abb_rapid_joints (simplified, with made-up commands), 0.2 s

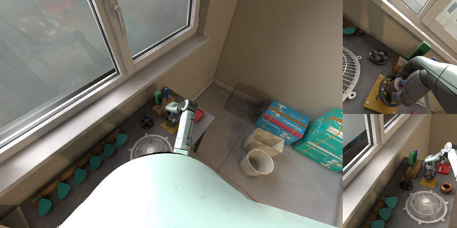R joints 20 15 88 29 -80 -53, 625 -81 107, 0 0 -100, 84 55 0, 40, tips 20 26 149, 31 85 150, 8 85 150, -14 51 67. Torso joints 766. Base. Head -8 56. Camera 101 -10 934, 56 -7 -83, -13 -99 0
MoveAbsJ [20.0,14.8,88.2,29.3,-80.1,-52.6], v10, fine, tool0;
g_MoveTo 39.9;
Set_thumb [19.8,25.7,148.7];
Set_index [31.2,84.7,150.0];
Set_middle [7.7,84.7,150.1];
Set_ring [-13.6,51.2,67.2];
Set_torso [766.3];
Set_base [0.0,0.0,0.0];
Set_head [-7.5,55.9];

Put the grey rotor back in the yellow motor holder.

MoveAbsJ [19.9,14.8,87.6,29.4,-79.5,-52.9], v30, fine, tool0;
g_MoveTo 24.9;
Set_thumb [21.2,44.9,144.6];
Set_index [29.8,74.5,147.8];
Set_middle [8.4,75.5,147.5];
Set_ring [-13.6,51.2,67.1];
Set_head [-7.7,56.0];
